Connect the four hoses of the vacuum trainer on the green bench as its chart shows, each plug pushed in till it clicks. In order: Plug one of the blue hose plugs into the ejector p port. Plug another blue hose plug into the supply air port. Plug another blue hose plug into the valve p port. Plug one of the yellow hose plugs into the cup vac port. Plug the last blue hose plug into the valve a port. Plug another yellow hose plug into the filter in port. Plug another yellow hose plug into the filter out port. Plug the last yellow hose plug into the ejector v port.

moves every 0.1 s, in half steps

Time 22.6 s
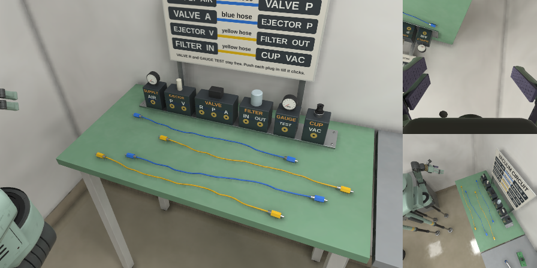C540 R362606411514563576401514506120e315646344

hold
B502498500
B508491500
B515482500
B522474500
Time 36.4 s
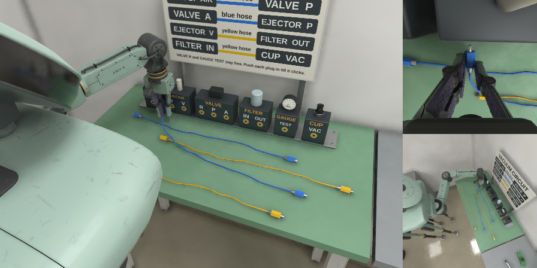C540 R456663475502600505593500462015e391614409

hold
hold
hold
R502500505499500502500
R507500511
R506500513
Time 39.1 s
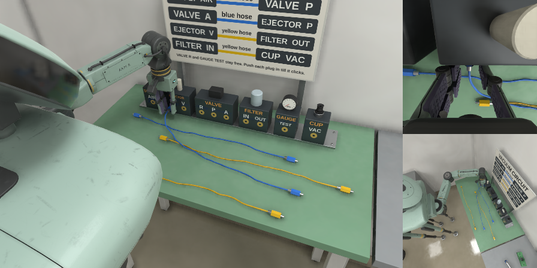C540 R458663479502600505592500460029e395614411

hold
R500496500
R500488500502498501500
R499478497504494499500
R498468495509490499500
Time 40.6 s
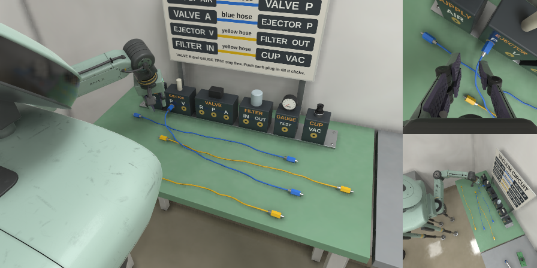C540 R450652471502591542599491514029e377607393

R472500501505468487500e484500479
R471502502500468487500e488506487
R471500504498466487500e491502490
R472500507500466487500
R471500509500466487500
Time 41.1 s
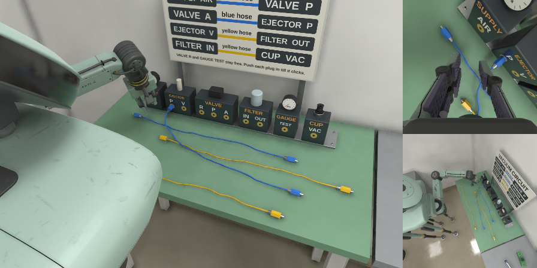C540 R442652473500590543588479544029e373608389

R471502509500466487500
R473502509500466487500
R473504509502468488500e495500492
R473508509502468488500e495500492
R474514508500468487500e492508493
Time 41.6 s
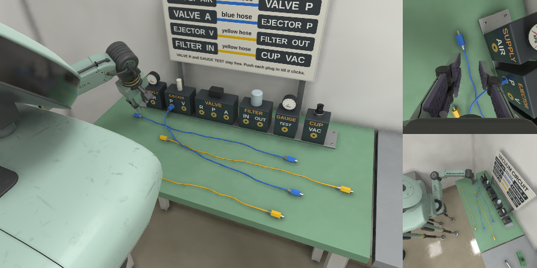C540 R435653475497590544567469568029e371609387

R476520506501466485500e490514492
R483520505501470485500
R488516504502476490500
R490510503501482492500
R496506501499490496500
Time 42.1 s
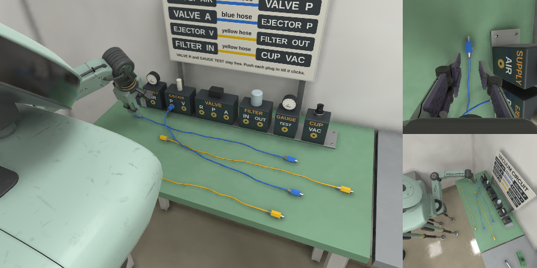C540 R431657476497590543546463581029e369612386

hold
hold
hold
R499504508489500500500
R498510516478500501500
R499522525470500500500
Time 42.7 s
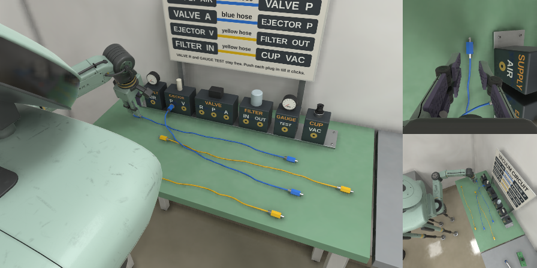C540 R430659478496593536546469584029e372612390

R498530529466500500500
R499536527463500502500
R499538521465500502500e554506556
R500538513474500501500
R500532506485500501500
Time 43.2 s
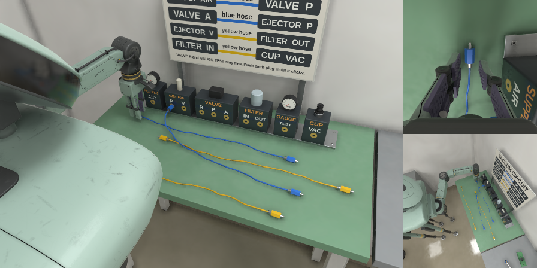C540 R430668484496600506546497589029e385615404

R500522500492500499500
R500514500
hold
hold
R500502500502500501471
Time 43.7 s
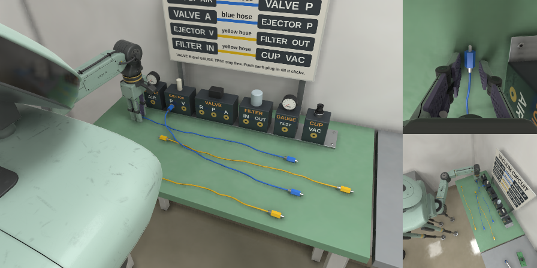C540 R430671484496600502546500589029e386617406

hold
hold
hold
hold
hold
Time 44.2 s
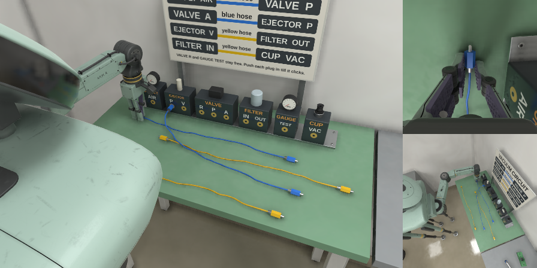C540 R430671484496600503546499589015e385617405

hold
hold
R500498500
R500490500
R500478500
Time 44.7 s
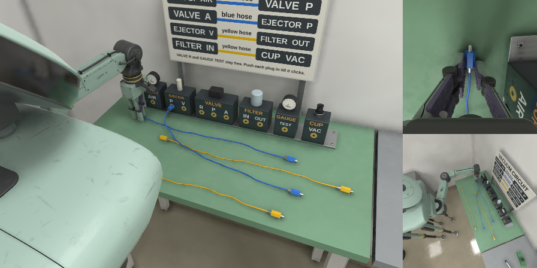C540 R430671484496600503546499589015e385617405

R500460500502508501500
R501446498502518501500
R502444494504528501500e499470491
R503450492504534501500e496472488
R503462491504536501500e490484486
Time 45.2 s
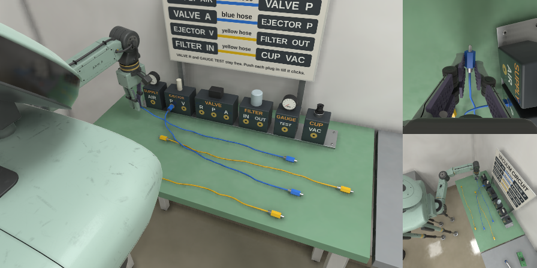C540 R430658483496600506562497578015e385611403

R504476489506536502500e488492487
R506488489506536502500e486498486
R506494489504536501500e489500490
R506500489502536501500
R508500490501538503500
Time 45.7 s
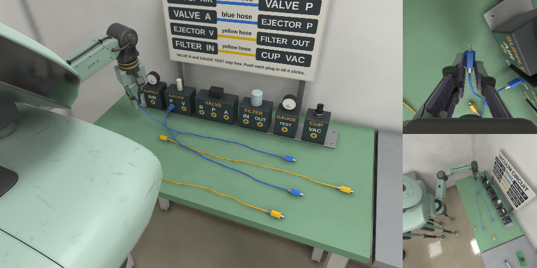C540 R432654480498599512585496553015e382610400

R510500491501536503500
R511500493501536503500
R510502497499536504500
R510500502497536503500e508500507
R511500506497536503500e511500510
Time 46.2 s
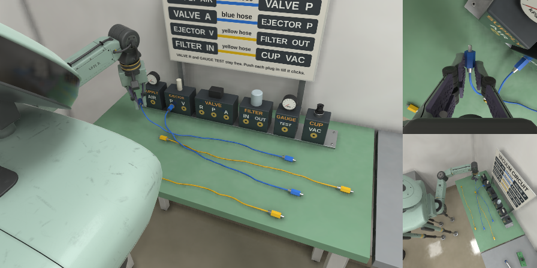C540 R435654479499599512598498520015e382612401

R509500510497536501500e511500510
R509506510496536501500e512506513
R507512511495538502500
R505522510495538502500
R505528510495536502500
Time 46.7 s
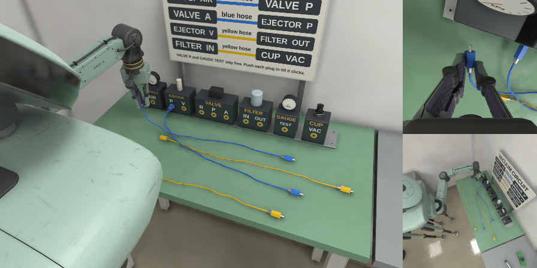C540 R437657482501600508599500485015e385614404

R504530508496534501500
R502526507497532501500
R502518505497524501500
R501512503497514501500
R500506500500508500500
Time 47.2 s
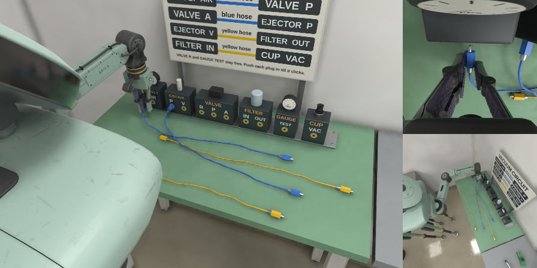C540 R437663483501600504592500461015e387618407

hold
R500498500
hold
R501500503
R504500508e507492505
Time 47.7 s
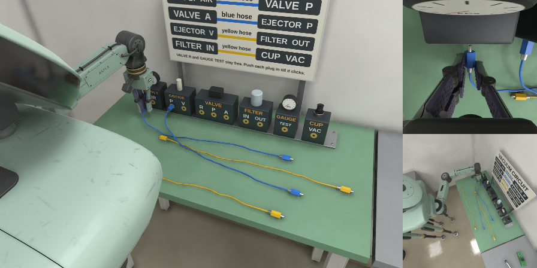C540 R437663483502600504592500460015e387619407

R505500515500498500500
R505500515
R505502510
R505500510
R505500510
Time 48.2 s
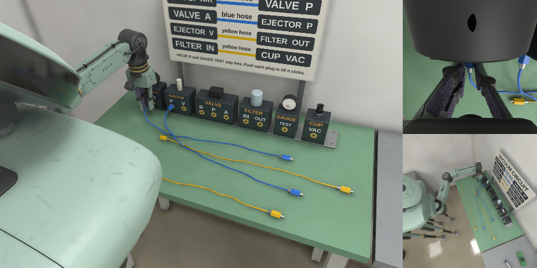C540 R439663487502600504592500461015e390618409

R506500513
R507500515
R508500518
R508500518
R506500513
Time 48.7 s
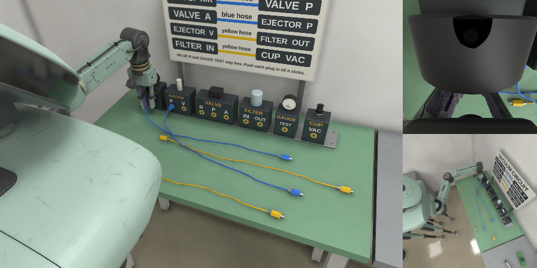C540 R439663488501600502592500461015e393618411

hold
R504500508
R501500503
R500500500
R499500497
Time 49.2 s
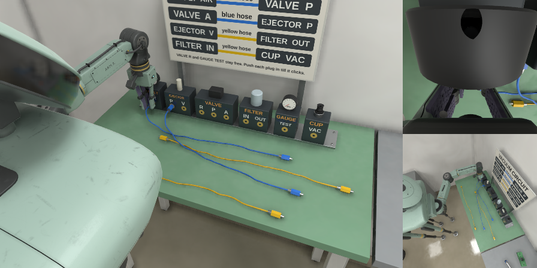C540 R439663488502600504592500461015e392618410

hold
hold
R499500497498500499515
R499500497498500499513
hold
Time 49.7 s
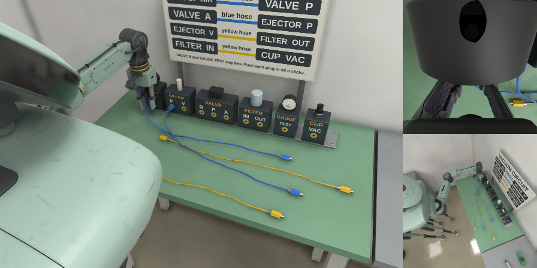C540 R439663488502600504592500461024e391618410

hold
R500498500
R500492500502500501500
R501482498504502501500
R496470488510508502500e481482482
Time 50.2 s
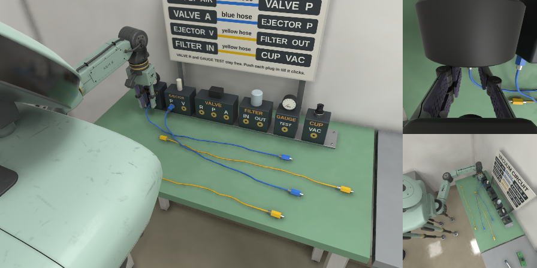C540 R439661487501600506592501460028e391617410

R494462476516516502500e465476468
R498464459520522503500
R507470445521526506500
R531478439521528506500
R556486439522530504500e474492471
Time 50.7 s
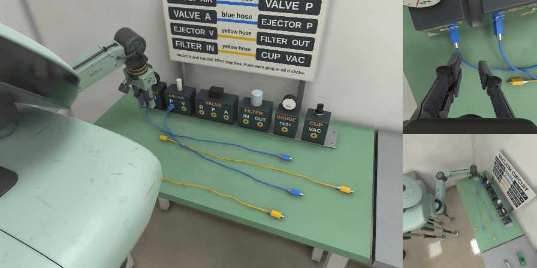C540 R443652474501597526580515442028e379613399

R574494444522530504500e488492485
R582498449520530503500e499496497
R587500449516530502500e508498507
R589502449512530502500e515498516
R591500448508532503500e525494524
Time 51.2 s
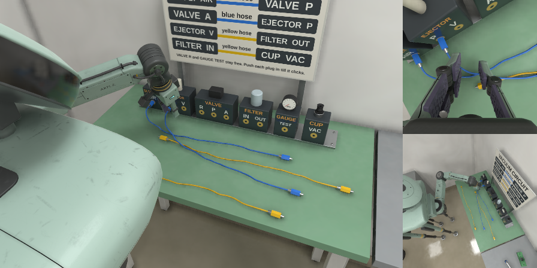C540 R466652460507591540560528425028e380612398

R593500449503532503500e535494532
R594500447501534503500e543492535
R593500449499534502500e547494536
R593500449499532502500e552494538
R593502449499532502500e558494538
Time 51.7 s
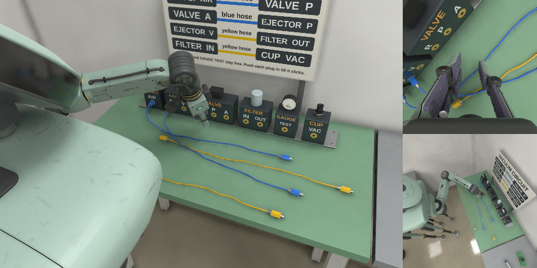C540 R492652446516591538534531411028e392609408

R591500450499534502500e559496536
R594500447500534500500e564498536
R593500449501534498500e565498532
R593500449501534498500e566500530
R593502449500534500500e570502530
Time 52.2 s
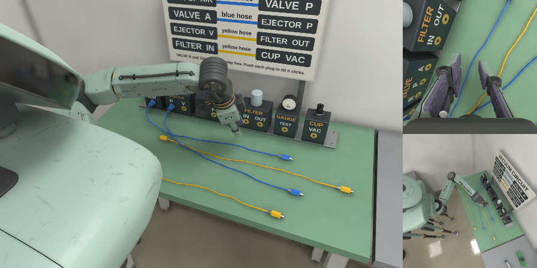C540 R517652432527591531504531405028e409608417

R591506450502532501500e575502527
R588512451504532501500e575500523
R580516455506532502500e575500517
R567518461507530505500
R553518470509528505500
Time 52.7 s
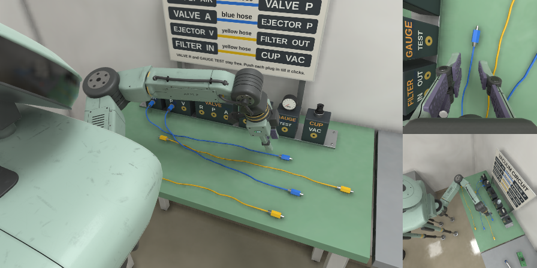C540 R538656421532591527476535410028e430608423

R534514483508520503500
R519510488504514501500
R508504495502506501500
hold
hold
hold
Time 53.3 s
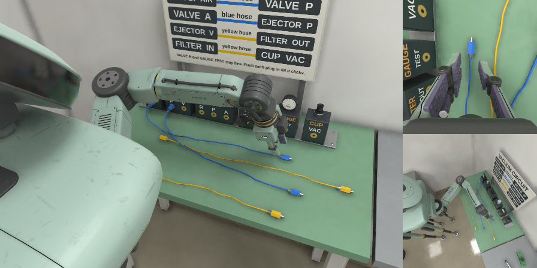C540 R542658418533591527467537413028e435609424

R505504504493500508500
R512510509486500516500
R519520513480500520500
R522528516474502525500e561512503
R519536518473502527500e566512500
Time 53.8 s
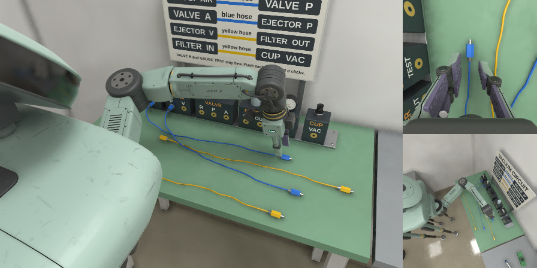C540 R546662421519597513463519409028e445611425

R516538514476500525500e564520500
R510536508482500519500e547524500
R506532502490500511500e525520501
R500522500496500505500e508510501
R500512500
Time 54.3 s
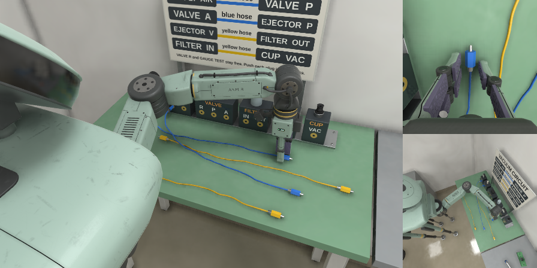C540 R548670423504600498461500408028e456616425

hold
hold
hold
R500500500500500500473
hold
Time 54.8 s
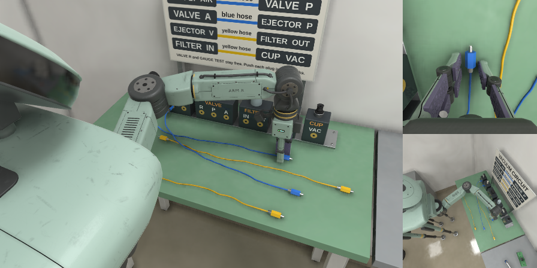C540 R548671423504600498461500408025e456616425

hold
hold
hold
hold
hold
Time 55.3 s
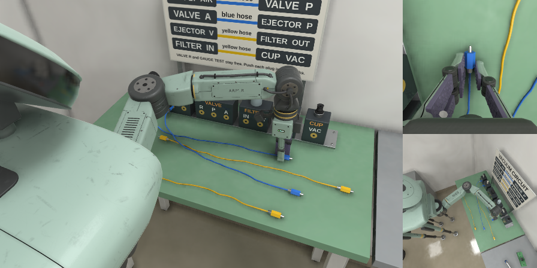C540 R548671423504600498461500408015e456616425

hold
R500494500501500498500
R500484500
R496470501503496497500
R490456503507488492500
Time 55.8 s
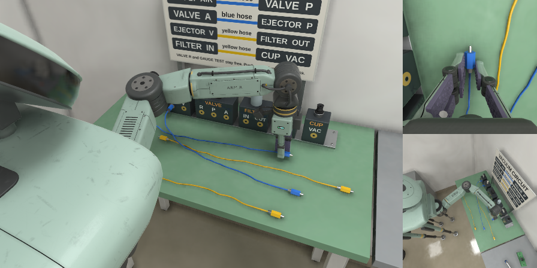C540 R548667423506600500463502407015e455614425

R483450507511480487500
R475452510512474485500e448466496
R468462512512472483500
R462470516512472483500
R455478520512470483500
